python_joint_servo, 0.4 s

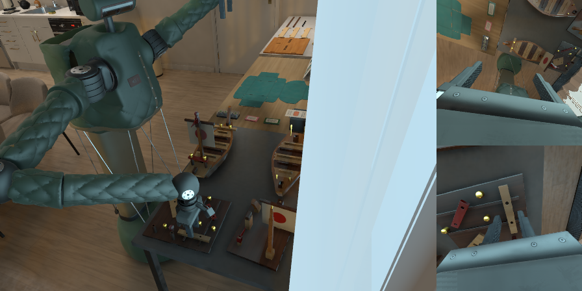R joints 86 75 -105 115 -100 73 -143, 631 -478 58, 0 0 -100, 6 -100 0, 36. L joints 129 52 -87 119 -52 106 -99, 523 195 623, 0 0 -100, 14 -99 0, 110. Torso joints 695. Camera 1043 -1044 907, -36 73 -58, 92 39 -8
right.servo_j([1.500, 1.317, -1.838, 1.999, -1.739, 1.276, -2.491])
right.gripper.move(0.036)
left.servo_j([2.257, 0.902, -1.526, 2.081, -0.900, 1.846, -1.720])
left.gripper.move(0.110)
torso.move(0.695)

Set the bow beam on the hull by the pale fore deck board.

right.servo_j([1.465, 1.311, -1.845, 1.984, -1.755, 1.234, -2.485])
